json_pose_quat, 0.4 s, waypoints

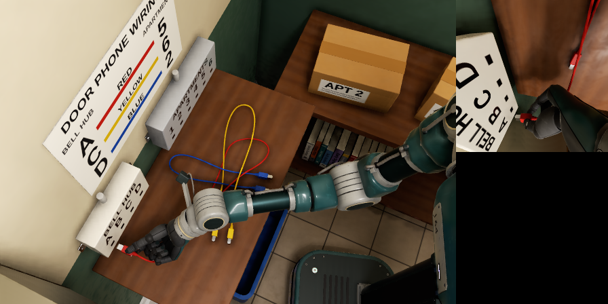R 666 30 108, 85 53 1, 0 0 -100, 1, tips 16 33 124, 17 54 125, 6 45 63, -10 43 56, -22 42 51. Base. Camera 413 198 1112, 6 -40 -91, -99 -13 -1
{"arm": {"position": [0.666, 0.030, 0.108], "rotation": [0.619, -0.616, 0.344, -0.345], "gripper": 0.001, "thumb": [0.016, 0.033, 0.124], "index": [0.017, 0.054, 0.125], "middle": [0.006, 0.045, 0.063], "ring": [-0.010, 0.043, 0.056], "little": [-0.022, 0.042, 0.051]}, "base": [0.000, 0.000, 0.000]}

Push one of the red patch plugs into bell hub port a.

{"arm": {"position": [0.670, 0.029, 0.104], "rotation": [0.589, -0.632, 0.404, -0.301], "gripper": 0.000, "thumb": [0.016, 0.042, 0.122], "index": [0.018, 0.045, 0.122], "middle": [0.006, 0.044, 0.063], "little": [-0.021, 0.042, 0.051]}}
